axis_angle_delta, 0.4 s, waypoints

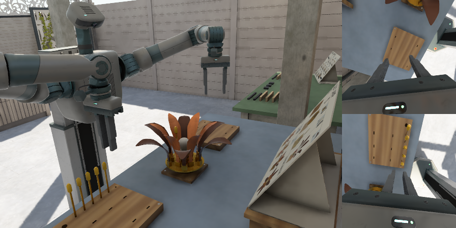R 426 -263 202, 1 1 -100, -100 0 -1, 26. L 535 326 246, 0 0 -100, -87 -50 0, 73. Base. Camera 1031 -770 578, -53 77 -34, 83 55 -5

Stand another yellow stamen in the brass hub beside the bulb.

right position: -1.1 -2.7 -6.4; rotation: -0.79 0.60 -0.10 0.5
left position: 0.1 0.1 0.0; rotation: 1.00 0.01 0.07 0.1
base: 0.0 0.0 0.0
